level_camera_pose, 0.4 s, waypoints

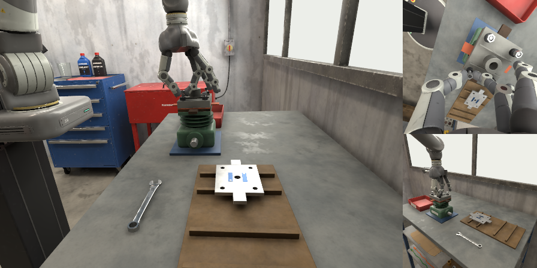R -63 111 702, 0 100 0, 95 0 32, 8, tips 0 -17 175, 30 102 173, 0 14 177, -30 99 174. Camera 308, -2 35 94, 100 5 0
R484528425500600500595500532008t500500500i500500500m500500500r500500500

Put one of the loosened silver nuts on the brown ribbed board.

R484524424500600500596500527000t500509496i500495502m500485493r500495503
